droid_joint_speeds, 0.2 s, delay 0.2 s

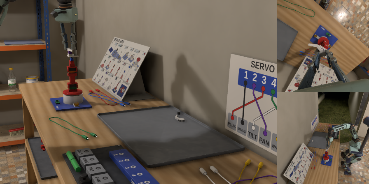R joints -29 26 10 66 -3 80 -11, 494 344 314, 9 11 -99, -76 65 0, 25. Torso joints 287. Base. Camera 91 -1402 540, 39 88 -25, 91 -40 1

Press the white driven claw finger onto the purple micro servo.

[0.00, 0.00, 0.00, 0.00, 0.00, 0.00, 0.00, 1.00, 0.000, 0.000, 0.000, 0.00]
